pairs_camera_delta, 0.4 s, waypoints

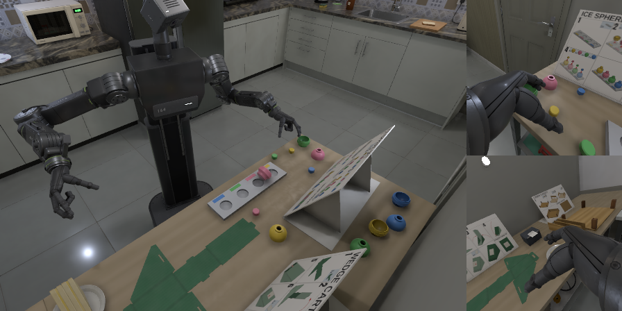R -407 121 728, 81 57 16, -29 62 -73, 81, tips 13 -11 103, 20 89 104, 5 90 105, -8 34 56, -18 33 50. L 256 -95 1225, 8 98 -17, -99 7 -9, 78, tips 13 6 105, 20 -84 105, 5 -85 106, -8 -34 55, -18 -33 49. Base. Camera 796, 0 -76 -65

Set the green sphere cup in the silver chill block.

R: position x=+0 y=+0 z=+0 thumb thumb_x=+0 thumb_y=+0 thumb_z=+0 ring ring_x=+0 ring_y=+0 ring_z=+0 little little_x=+0 little_y=-1 little_z=+1 | L: position x=+36 y=-27 z=+51 rotation rx=-0.1 ry=-8.3 rz=-7.1 grip=+1 thumb thumb_x=+0 thumb_y=+0 thumb_z=+0 index index_x=+0 index_y=+0 index_z=+0 middle middle_x=+0 middle_y=+0 middle_z=+0 ring ring_x=+0 ring_y=+0 ring_z=+0 little little_x=+0 little_y=+0 little_z=+0
